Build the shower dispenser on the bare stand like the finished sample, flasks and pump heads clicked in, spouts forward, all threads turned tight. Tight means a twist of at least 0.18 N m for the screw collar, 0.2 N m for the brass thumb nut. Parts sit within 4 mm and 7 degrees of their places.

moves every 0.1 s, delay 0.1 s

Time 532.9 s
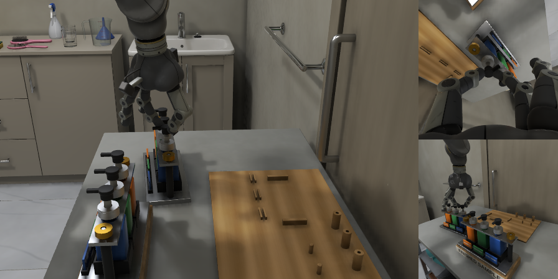C525 R477589465509597521419495558015t500481675i530595676m500519677r470595676e404455424

R500511500
R500513501
R500513501
R499514501
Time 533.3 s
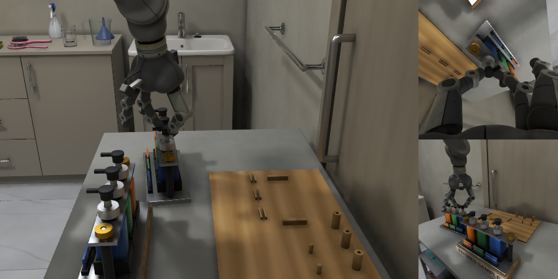C525 R477590465509597521419495558015t500482674i530595676m500520677r470595676e405455424

hold
R500510501
R499507501
R499503500
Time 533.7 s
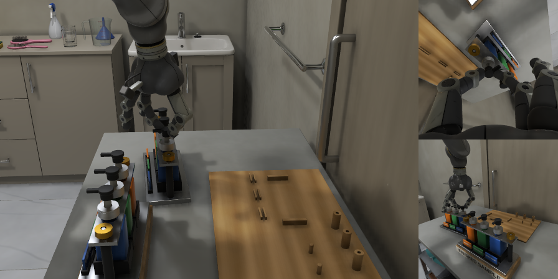C525 R477591465509597521419495558015t500482674i530595676m500520677r470595676e405455424

hold
R499503500
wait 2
R499500500
R499498500
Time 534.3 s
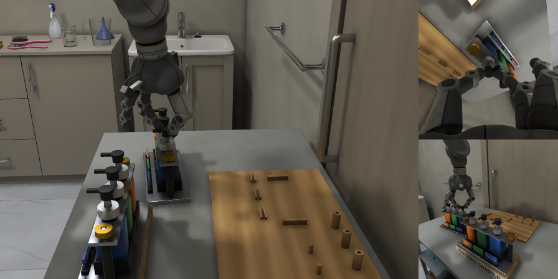C525 R477591465508597521419495558015t500481674i530595676m500520677r470595676e405455424

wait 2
R500499500t500529485m500455474
R500500500t500510496m500483494
Rt500499500m500500501
Rt500498500m500502500
R500500500t500497500m500503500
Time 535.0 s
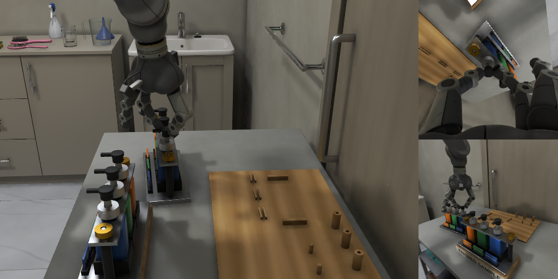C525 R477590465508597521419495558020t500479675i530595676m500522678r470595676e405455424

R499498499t500497500m500503499
R495493498499500501500t500486500i500514492m500512499r500514493
R489485496497500502500t500478501i500520489m500520500r500520489
R477470491493500503500t500473501i500520488m500525501r500522486
R465457486489500504500t500471501i500516488m500527501r500515489
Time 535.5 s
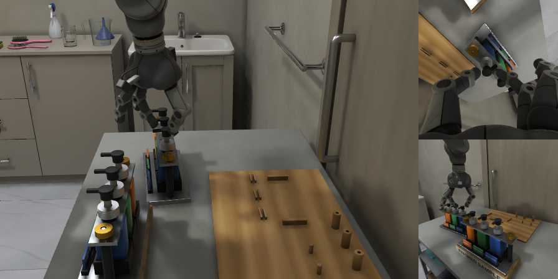C525 R475587464507598519419494558041t500468675i530606670m500532678r470606671e401453423

R462450484488500504500t500470500i500510492m500527500r500511492
R466450486489500504500t500475499i500508494m500522499
R478458491493500504500t500484499m500514499r500504497
R489468495496500503500
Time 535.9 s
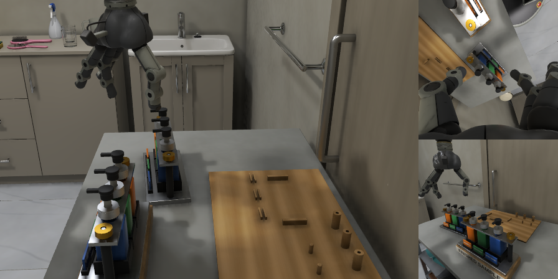C525 R459567457502600504419500558105t500435676i530623658m500564679r470623658e380447422

R496483498i500501499
R499495500
hold
hold
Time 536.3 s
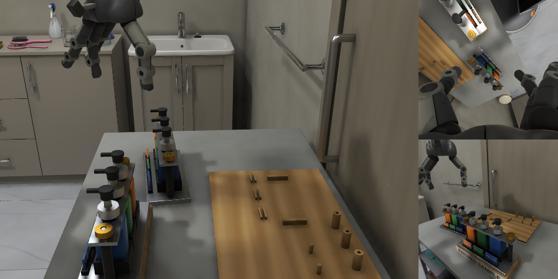C525 R456558456500600500419500559118t500428676i530623659m500570678r470624657e374446420

hold
hold
hold
hold
